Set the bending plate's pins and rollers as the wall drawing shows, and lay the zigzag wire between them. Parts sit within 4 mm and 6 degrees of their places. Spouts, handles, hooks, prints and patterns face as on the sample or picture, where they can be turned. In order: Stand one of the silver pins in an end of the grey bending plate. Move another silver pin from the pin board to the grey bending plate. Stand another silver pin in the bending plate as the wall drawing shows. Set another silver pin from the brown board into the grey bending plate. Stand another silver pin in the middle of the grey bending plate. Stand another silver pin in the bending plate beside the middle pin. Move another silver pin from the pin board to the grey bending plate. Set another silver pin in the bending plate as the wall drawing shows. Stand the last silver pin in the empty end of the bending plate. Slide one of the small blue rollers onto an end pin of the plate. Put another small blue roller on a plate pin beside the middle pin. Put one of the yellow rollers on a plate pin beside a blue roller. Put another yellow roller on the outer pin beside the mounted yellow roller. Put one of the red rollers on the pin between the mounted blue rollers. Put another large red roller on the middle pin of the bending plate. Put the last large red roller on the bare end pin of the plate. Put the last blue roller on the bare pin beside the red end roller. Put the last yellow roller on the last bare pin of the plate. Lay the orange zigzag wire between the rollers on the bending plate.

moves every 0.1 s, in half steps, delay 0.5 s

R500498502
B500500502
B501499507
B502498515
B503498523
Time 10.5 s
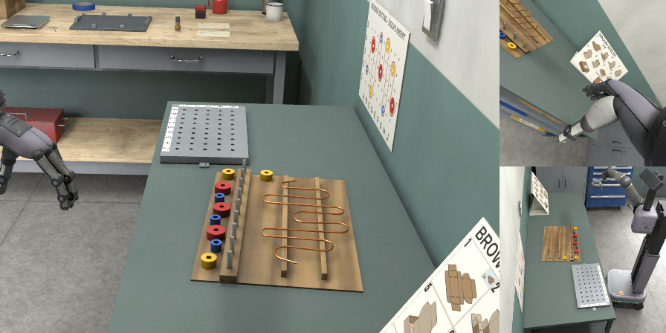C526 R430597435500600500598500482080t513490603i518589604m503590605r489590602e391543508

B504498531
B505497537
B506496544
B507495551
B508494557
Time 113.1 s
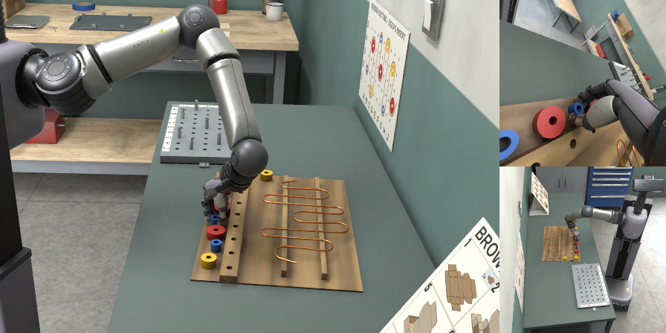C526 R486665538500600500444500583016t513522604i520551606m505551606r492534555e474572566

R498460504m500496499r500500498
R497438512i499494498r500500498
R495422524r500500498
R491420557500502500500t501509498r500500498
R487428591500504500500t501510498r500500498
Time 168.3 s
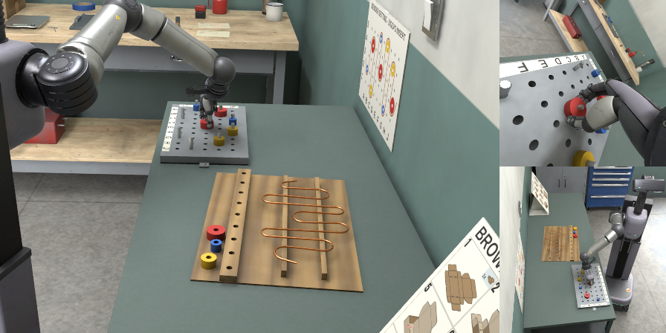C526 R475660661500600500472500596029t513517604i521559605m506559605r492537547e427576615

Rt500499500i500501500m500501500
Rt500498500i501502500m500502500
Rt500497500i500504500m500504500
R496494500t500497500i500505500m500504500
R496486500t500491500i500511500m500511500r500498503
R498464500t500493500i500509500r500499504
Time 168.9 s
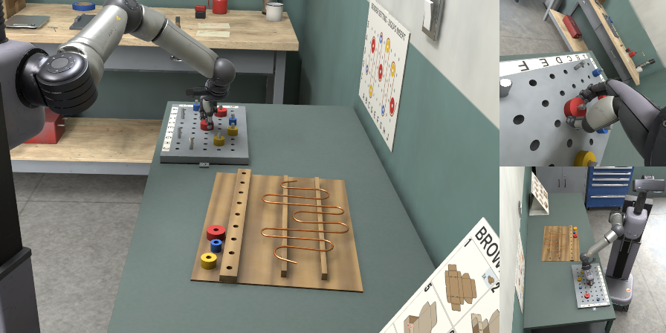C526 R475661661500600500472500596030t513516604i520559605m506559605r492537547e427577615

R499444494r500499504
R500432468i499502500r500499505
R502436434
R504452398498498502500r500499503
R507470374498498504500
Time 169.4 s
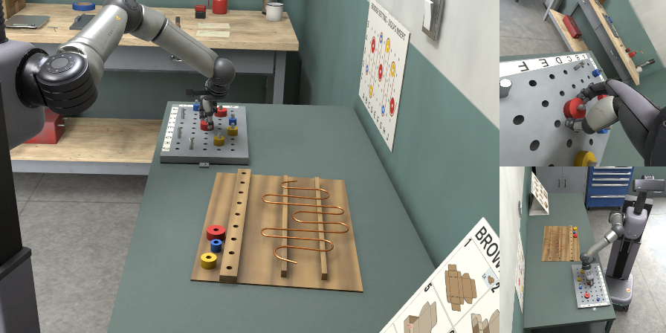C526 R475660661500600500472500596042t513511604i521566605m506565605r492536548e427577615

R509486360497498506500r500500501
R509494356497498508500
R510498354497496508500
R510498354497496508500
R508500354497496508500
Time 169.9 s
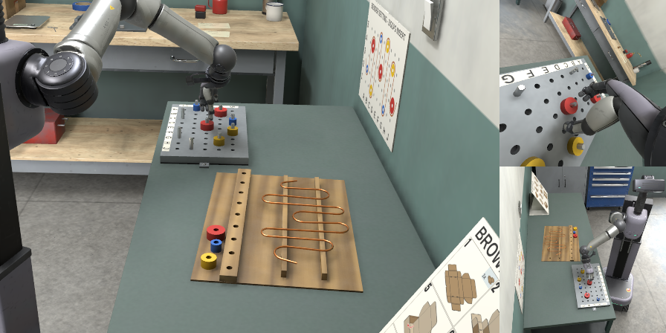C526 R476649653500600500471500596053t513506604i520572605m506572605r492534554e424568612

R507498356497498508500
R507498356497498508500
R509498356497498508500
R509498356497496508500
R509500356497496506500
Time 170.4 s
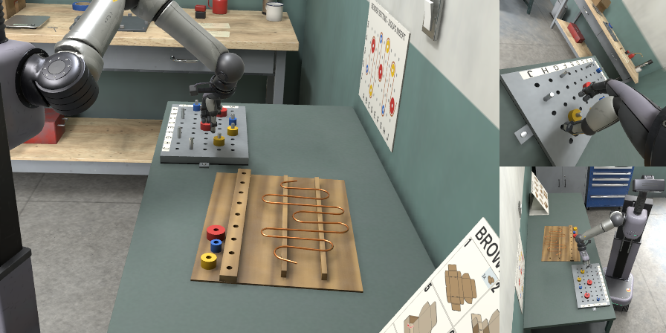C526 R478647624496600499470500595053t513506604i520572605m506572605r492534555e430561606

R507500356497496506500
R507500356497498506500
R509498356497498508500
R509498356497498508500
R509498356497496508500
